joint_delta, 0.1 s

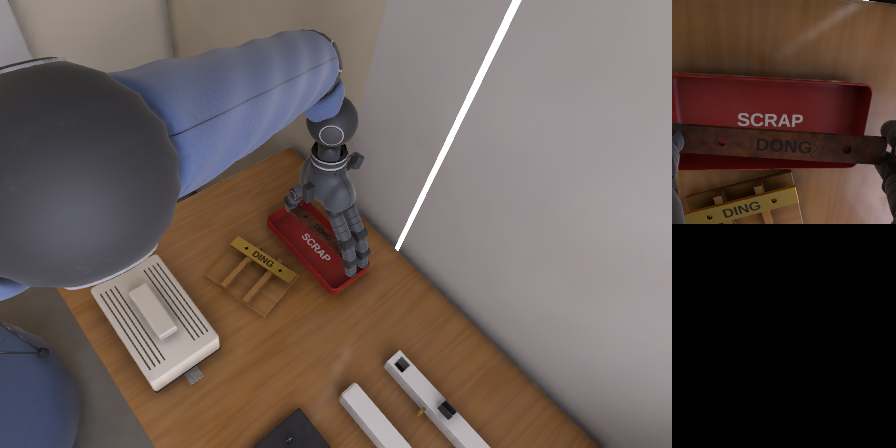R joints 115 8 -128 81 -65 24 -135, 888 -27 64, 5 -10 -99, 42 -90 11, 152, tips 0 -95 174, 15 95 175, -15 95 175. Torso joints 460. Base. Camera 655 -484 784, 29 52 -80, 94 -29 15

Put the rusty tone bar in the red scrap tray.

R487494497496497488501500t500509504i500493503m500493503 B500500500
